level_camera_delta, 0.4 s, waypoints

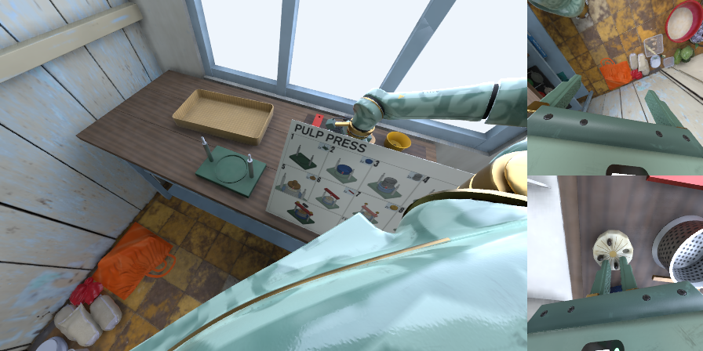R 287 506 395, 0 100 -1, 6 1 100, 17. L -599 226 -123, 0 100 0, -88 0 -47, 110. Base. Head -28 58. Camera 556, 0 85 53, 100 0 0

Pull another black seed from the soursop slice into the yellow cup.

R500500501500500500494 L500500500 B500500500 E501500
